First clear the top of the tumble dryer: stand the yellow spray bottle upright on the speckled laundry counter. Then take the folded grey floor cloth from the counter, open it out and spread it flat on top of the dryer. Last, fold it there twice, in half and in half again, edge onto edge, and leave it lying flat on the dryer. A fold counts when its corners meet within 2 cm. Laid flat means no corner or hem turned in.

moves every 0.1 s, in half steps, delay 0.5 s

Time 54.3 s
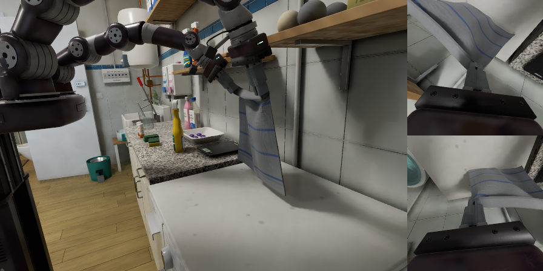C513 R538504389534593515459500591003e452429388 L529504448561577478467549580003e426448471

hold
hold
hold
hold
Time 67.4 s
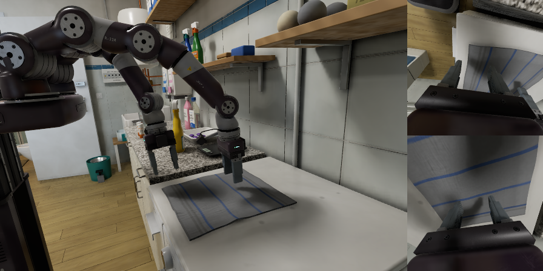C513 R518571408505600504479497598060e464465402 L466566420513598487591493541060e417456449

R467494461502538504500
R467492461503536502500
R470492461503536502500
R470492461502538504500
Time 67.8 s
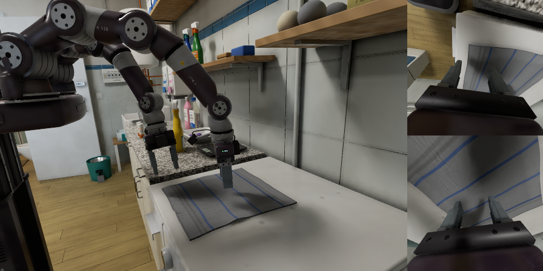C513 R512570399504600505507494600060e463460396 L466566420513598487591493541060e417456449

R467494461502538504500
R467494461501538503500
R468494460501536503500
R468492460502536504500
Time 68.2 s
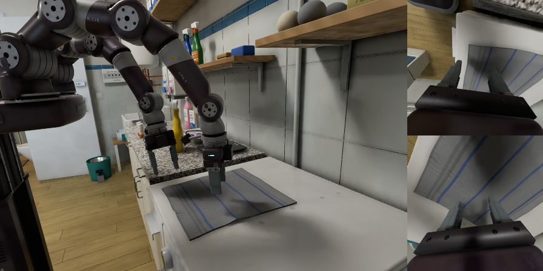C513 R506569392504600507532492595060e461456390 L466566420513598487591493541060e417456449

R470492461503538502500
R467494461502538504500
R469494462502536504500
R471494463503536502500
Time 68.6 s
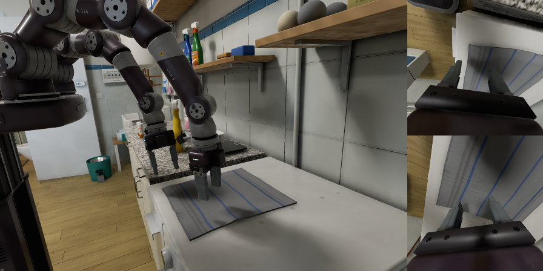C513 R500568383504600507558492581060e458452384 L466566420513598487591493541060e417456449

R473494464503534502500
R476494471501526503500
R481496481501518503500
R491496492
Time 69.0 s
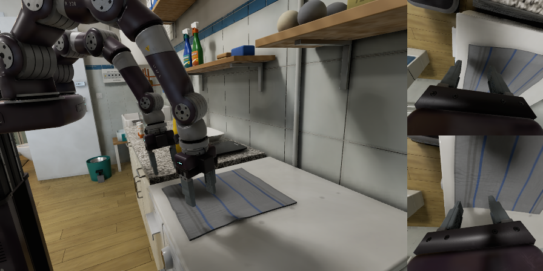C513 R494567374504600508578492562060e456450377 L466566420513598487591493541060e417456449

hold
hold
hold
R502514501 L499514502
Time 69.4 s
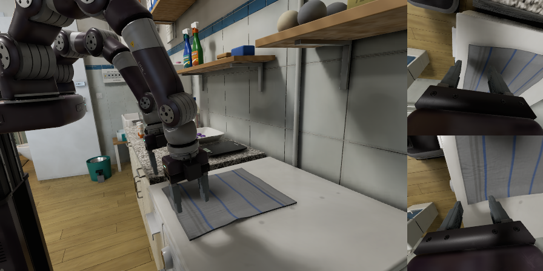C513 R488566366504599510591492541060e453448373 L466566420513598487591493541060e417456449

R506532501499500502500 L502532501502500501500
R511548502498500503500 L505546503501500503500
R515554502496498502500 L507552504
R510546504 L504546505499500502500
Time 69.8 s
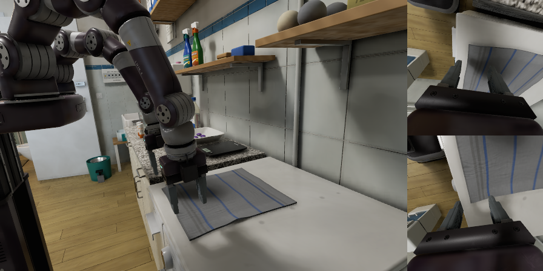C513 R489566366504599510591493540060e453448372 L466566420513598487591493541060e417456449

R503534502 L499536502
R497528501 L497528501
R497524501500500500500 L496522500
R497512501 L497512501
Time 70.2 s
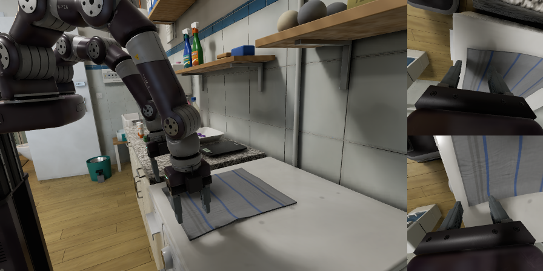C513 R491576366501600508591495541060e457458373 L467575420512598487591495541060e419466449

hold
hold
R497502501
hold
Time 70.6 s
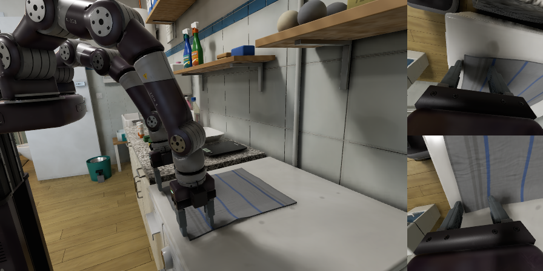C513 R492583366501600508591496541060e458465372 L467582421511599487591495541060e420473449

L497500501
L497504501
L498504499
L498504499
R497504501
R497504501501500498490 L497504501498500499460
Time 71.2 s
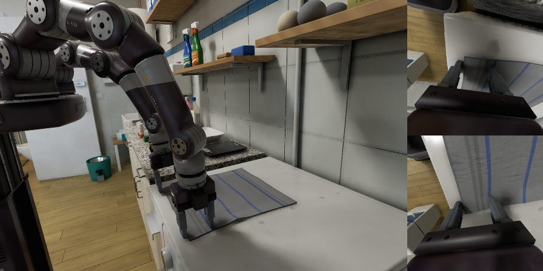C513 R492583366501600508591496541060e458465373 L467583421511599487591495541060e420474449

R497504501501500498490 L497504501498500499460
R499502502500500500490 L497504501500500500490
R499502502500500500490 L493508503501500503490
R499504502501500498490 L495506501499500502490
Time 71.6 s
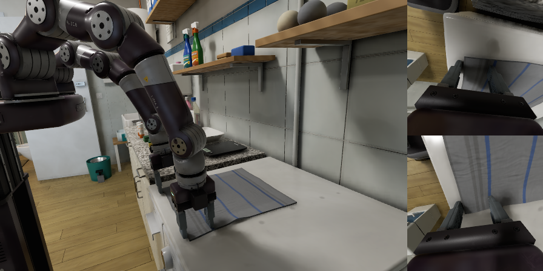C513 R492583366501600508591496541060e458465372 L467583421511599487591495541060e420474449

R499502502501500498490 L496504502499500502490
R497502501500500500490 L493506503501500503495
L496506502500500500475
L495506501
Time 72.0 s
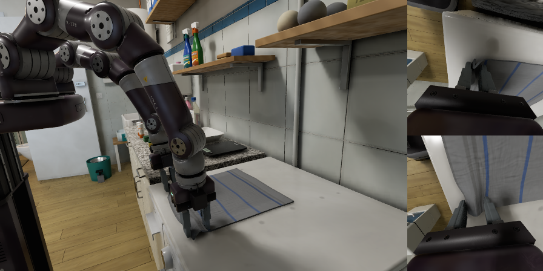C513 R492583366501600507591496541040e459465373 L468583420512598487591494541034e420474449

R498502503501500498490
R498504503501500498490
R497504501500500500490
R497502501502500501490
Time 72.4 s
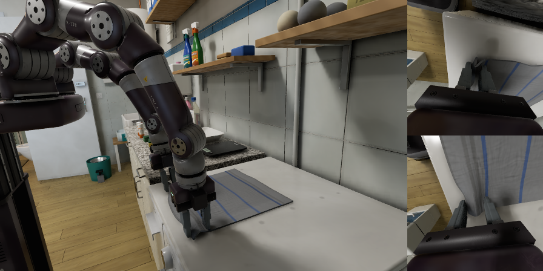C513 R492583366501600507591496541039e458465373 L468583421512598487591495541005e420474449

R496502502502500501490
R496502502500500500495
R496504502500500500495
L495504501
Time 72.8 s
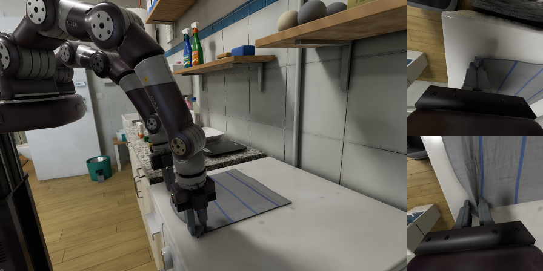C513 R492583366502600507591496542020e458465373 L468583421512598487591494541005e420474449

hold
L495506501
R495502501500500500490
hold
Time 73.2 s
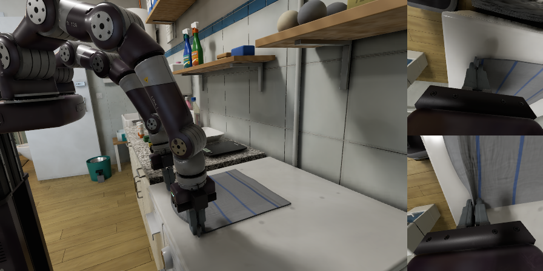C513 R492583366501600508591496542006e458465373 L468583421512598487591494541005e420474449

R496504502
hold
hold
R483488497 L483492497
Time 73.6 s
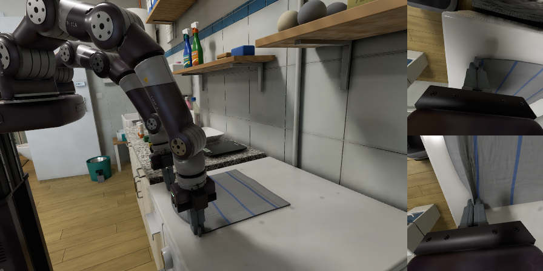C513 R492583366502600508591495541005e458465373 L468583421512598487591494541005e420474449

R470472491 L470476491498500503500
R460454485501502503500 L463454484498500503500
R453440481 L454442483
R449432480 L449434480501500503500
R448430482 L449430480
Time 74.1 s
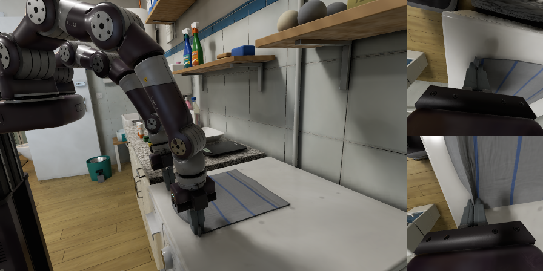C513 R491583366502600508591495541005e458464372 L467583420512598487591495541005e419473448

R450428481 L451426480499500502500
R455430482 L455430482
R463444487 L464444485
R473462491 L475462492
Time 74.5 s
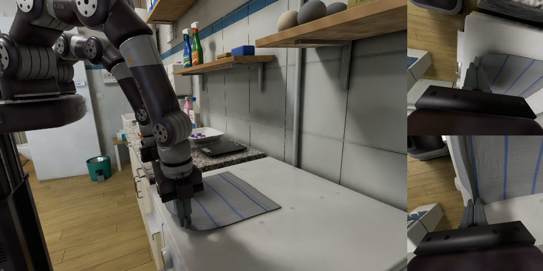C513 R482571362501600508591496541005e452451369 L458572416510598486591496541005e415459446

R486480496 L486480496
R496492500
hold
hold
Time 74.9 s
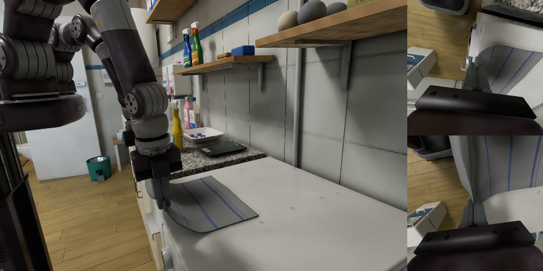C513 R472556358501600508591496541005e445438367 L448557412510598485591497541005e409445444

hold
R514502508 L515502509
R533508515 L535508516501500498500
R555516522 L554514523
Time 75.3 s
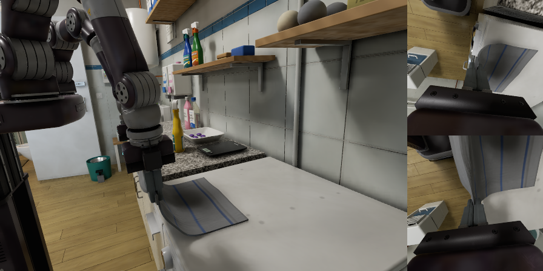C513 R472555357500600508591496541005e443435367 L448555412509598485591497541005e408442444

R568518527501500498500 L568516527500500496500
R573520530500500496500 L573520530501500494500
R571522529501500494500 L572520532501500494500
R567524529502500492500 L567524532501500494500
